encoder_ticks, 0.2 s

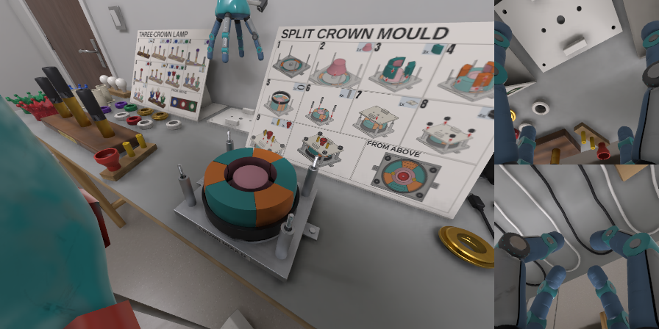R joints 54 85 -65 107 -91 75 9, 406 -437 90, -1 0 -100, -90 -43 1, 34, tips 0 -24 124, 25 0 123, 0 24 123, -24 0 123. L joints 98 74 -104 78 -67 78 -45, 514 448 206, -1 -1 -100, 48 -88 0, 126, tips 0 73 123, 73 0 123, 0 -72 124, -73 0 123. Torso joints 494. Base. Head 43 38. Camera 140 58 250, 58 53 -62, 68 -74 0
2664,3017,1304,3265,1011,2901,2149,34,0,-24,124,25,0,123,0,24,123,-24,0,123,3160,2895,861,2930,1284,2930,1536,126,0,73,123,73,0,123,0,-72,124,-73,0,123,494,0,0,2048,2532,2483

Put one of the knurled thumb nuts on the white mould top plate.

2660,2985,1303,3133,1023,2897,1899,34,0,-24,124,25,0,123,0,24,123,-24,0,122,3089,2840,874,2848,1283,2887,1429,126,0,73,123,72,0,123,0,-73,123,-73,0,123,494,0,0,2048,2531,2483
